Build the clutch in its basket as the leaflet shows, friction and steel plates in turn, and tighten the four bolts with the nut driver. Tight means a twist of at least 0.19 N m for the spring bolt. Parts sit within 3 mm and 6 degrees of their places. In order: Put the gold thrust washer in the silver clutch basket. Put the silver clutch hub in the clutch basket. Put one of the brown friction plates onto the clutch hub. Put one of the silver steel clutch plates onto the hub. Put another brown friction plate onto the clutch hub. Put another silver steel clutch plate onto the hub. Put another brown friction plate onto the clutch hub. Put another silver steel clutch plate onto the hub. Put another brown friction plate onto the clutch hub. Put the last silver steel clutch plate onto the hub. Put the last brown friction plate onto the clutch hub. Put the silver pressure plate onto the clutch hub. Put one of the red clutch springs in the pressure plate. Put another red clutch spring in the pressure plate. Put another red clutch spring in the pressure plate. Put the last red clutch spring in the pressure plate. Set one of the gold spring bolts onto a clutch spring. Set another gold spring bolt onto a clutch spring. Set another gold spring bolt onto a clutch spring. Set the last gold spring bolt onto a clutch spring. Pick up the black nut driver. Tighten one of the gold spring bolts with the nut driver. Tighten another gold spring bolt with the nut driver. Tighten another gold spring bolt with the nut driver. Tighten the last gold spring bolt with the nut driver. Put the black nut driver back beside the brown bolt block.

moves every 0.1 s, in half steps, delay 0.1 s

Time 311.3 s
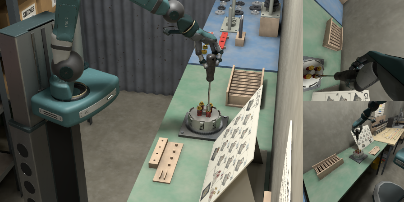C531 R543692638521591465585500552025t515526624i524567625m506566625e430605633

R499488498
R498484501
R495482505500498500500
R493482512500496500500
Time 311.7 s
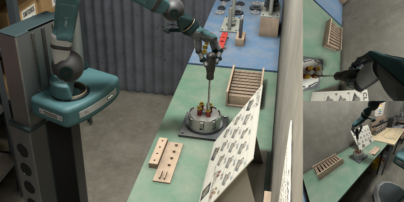C531 R543690638521591466585500552025t515526624i524567625m507566625e429605633

R483488528500494500500
R474494541500490500500
R473498543500488500500
R478500538500490500500
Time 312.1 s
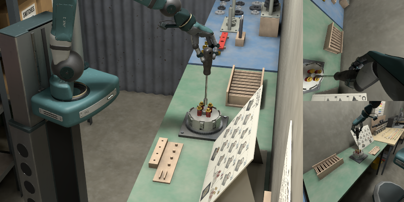C531 R539688644523591466582500557025t515526624i524567625m507566625e424604633

R488500524
hold
hold
hold
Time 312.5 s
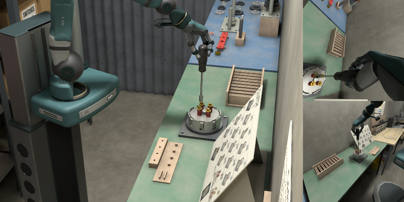C531 R537688648525591467580500560025t515526624i524567625m507566625e423604633

R501500504
R502502506500498500500
R504506505
R503508503
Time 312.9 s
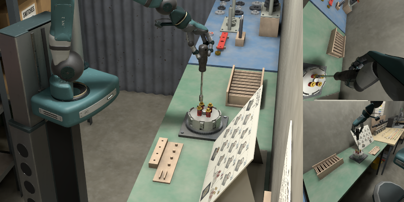C531 R537688649525591467580500560025t515526624i524567625m507566625e423604634

R501508502
R498506501
R498504501
hold
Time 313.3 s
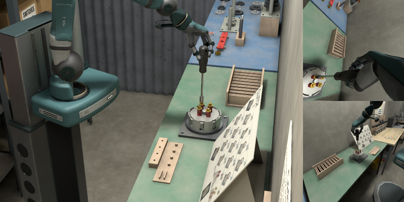C531 R538689649525591468580500560025t515526624i524567625m507566625e424604634

hold
R502504499503504503500t503524493i498489497m498486495
R501504498508510506500t502517495i499492498m499490496
R505504495522530512500t502512497i499494498m499492497
R505502495537550519500t501510498i499496499m500493498
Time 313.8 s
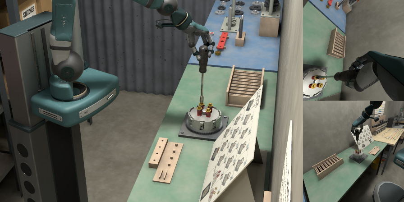C531 R538690649522592469582500558025t515526624i524567625m506567625e425604634

R504504493545562518500t501508499i499497500m500495499
R504506491546566516500t501507499i499498500
R502506491546566510500t501506499m500496499
R500506492547566503500t501505499i500499499
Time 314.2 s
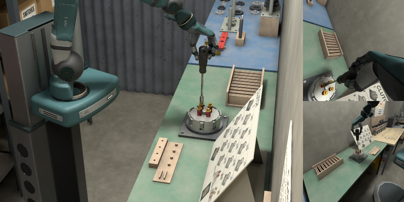C531 R538690649502600493598499521027t515525624i524567625m506566625e428605634

R497506490547566497500m500497499
R493502490549564490500t500505499
R491504492549560484500t500504499
R491506492550556479500
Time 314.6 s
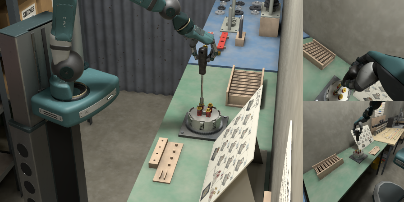C531 R538691649510595529595499469028t515524625i524567625m506566625e423604633

R491510492552552472500i500500501m500498500
R492510494551544467500
R495510495533526476500
R498510499512510492500i500499499
